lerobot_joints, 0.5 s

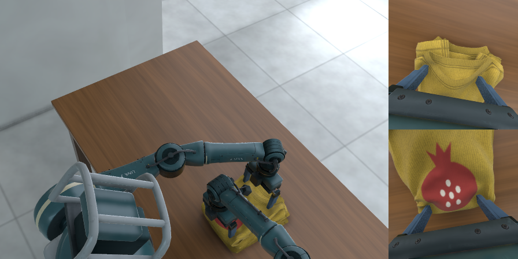R joints 109 19 -105 106 100 -77 90, 408 -24 864, 9 -1 -100, -10 -99 0, 104. L joints 97 -14 -104 26 -70 93 31, 574 -34 866, -8 1 -100, -13 -99 0, 110. Torso joints 266. Base. Camera -134 -429 2132, 45 44 -78, 74 -67 4
{"right_j1.pos": 108.8, "right_j2.pos": 18.8, "right_j3.pos": -105.1, "right_j4.pos": 106.0, "right_j5.pos": 99.8, "right_j6.pos": -77.1, "right_j7.pos": 90.2, "right_grip.pos": 94, "left_j1.pos": 96.9, "left_j2.pos": -13.7, "left_j3.pos": -104.4, "left_j4.pos": 25.9, "left_j5.pos": -70.0, "left_j6.pos": 93.2, "left_j7.pos": 31.0, "left_grip.pos": 100, "t1.pos": 266.4, "forward.pos": 0.0, "left.pos": 0.0, "turn_left.pos": 0.0}

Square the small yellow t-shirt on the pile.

{"right_j1.pos": 108.7, "right_j2.pos": 18.7, "right_j3.pos": -105.3, "right_j4.pos": 105.9, "right_j5.pos": 99.7, "right_j6.pos": -77.1, "right_j7.pos": 90.1, "right_grip.pos": 94, "left_j1.pos": 95.6, "left_j2.pos": -18.3, "left_j3.pos": -104.7, "left_j4.pos": 15.9, "left_j5.pos": -70.4, "left_j6.pos": 94.9, "left_j7.pos": 25.1, "left_grip.pos": 100, "t1.pos": 266.2, "forward.pos": -0.1, "left.pos": -0.1, "turn_left.pos": 0.0}
